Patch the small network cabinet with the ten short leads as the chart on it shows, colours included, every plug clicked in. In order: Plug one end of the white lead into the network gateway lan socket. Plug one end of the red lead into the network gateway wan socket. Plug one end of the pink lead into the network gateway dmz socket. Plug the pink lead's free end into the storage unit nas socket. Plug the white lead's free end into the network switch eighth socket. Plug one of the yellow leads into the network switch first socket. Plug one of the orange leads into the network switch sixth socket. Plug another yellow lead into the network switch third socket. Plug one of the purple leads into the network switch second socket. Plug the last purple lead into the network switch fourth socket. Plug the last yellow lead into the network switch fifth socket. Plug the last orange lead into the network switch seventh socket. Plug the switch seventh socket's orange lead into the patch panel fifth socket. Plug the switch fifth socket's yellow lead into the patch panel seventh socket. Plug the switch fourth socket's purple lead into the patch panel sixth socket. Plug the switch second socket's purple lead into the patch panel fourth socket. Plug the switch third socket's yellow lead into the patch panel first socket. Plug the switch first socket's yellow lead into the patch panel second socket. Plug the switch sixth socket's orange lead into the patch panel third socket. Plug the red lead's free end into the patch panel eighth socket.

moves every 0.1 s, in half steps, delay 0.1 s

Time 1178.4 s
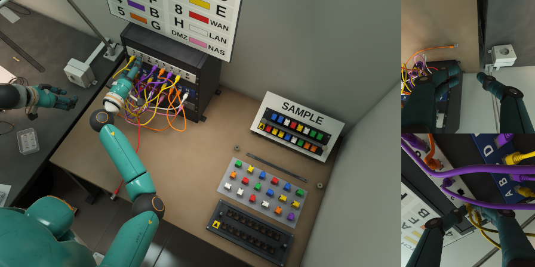C565 R462720417540497591452585524012t500493645i512511644m488533646e474738300 L401743399540577550422500563031t500525645i512476647m488476646e303689360

hold
hold
Rt500479500i500515502m500489500
Rt500470499i500523502m500493500
Rt500467499i500525502m500494500
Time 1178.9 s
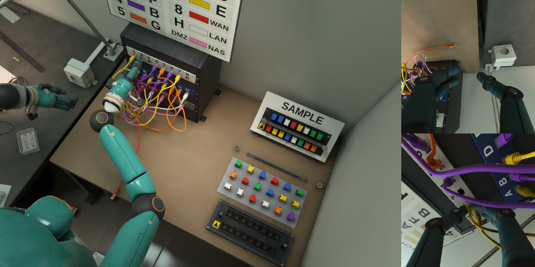C565 R462720417540497591452585524020t500486645i512516645m488530647e474738299 L400743399540577550422500563031t500525645i512476647m488476646e303688360

Rt500488500i500513501m500495499
Rt500501501i500501500
Rt500507501i500496500m500494499
Ri500496500
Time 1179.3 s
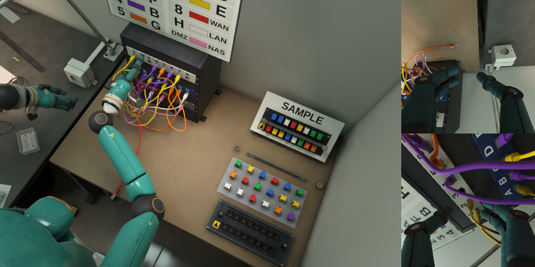C565 R461720416540497591452585524047t500467645i512533647m488529647e474738299 L400743399540577550422500563031t500525645i512476647m488476646e303688360

Rm500495499
hold
Ri500499500
R492500484496500493500
R480500457490500481500m500495498
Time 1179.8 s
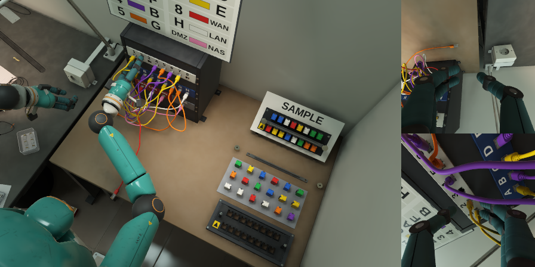C565 R461720416540497591452585524042t500470645i512530647m488529647e474738299 L400743399540577550422500563031t500525645i512476647m488476646e303688360

R476502445484500465500
R483508455478500453500m500499499
R491510466472500447500m500501500
R495510469471500445500m500503500
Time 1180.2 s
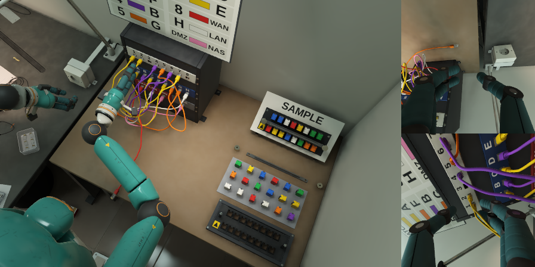C565 R457721406539498592480597511039t500470645i512529647m488524645e481739296 L400743399540577550422500563031t500525645i512476647m488476646e303688360

R498508465473500444500m500503501 L502504504495492496500
R505506459472500442500m500503501 L505512509485478492500
R512504453472500447500m500503501 L506522512477466490500
R515504447476500454500 L509526518471456488500e533516519
